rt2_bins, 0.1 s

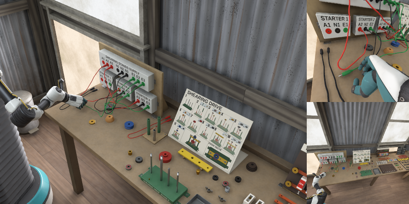R 366 -472 20, 45 17 -87, 36 -93 0, 16, tips 17 25 107, 17 69 108, 6 43 74, -10 40 66, -21 39 60. Base. Camera -1045 -1499 1271, 76 28 -59, 34 -94 0

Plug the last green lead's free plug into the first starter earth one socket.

0 129 128 127 128 128 128 213 128 128 128 128 128 128 128 128 128 128 128 128 128 128 128 128 128 128
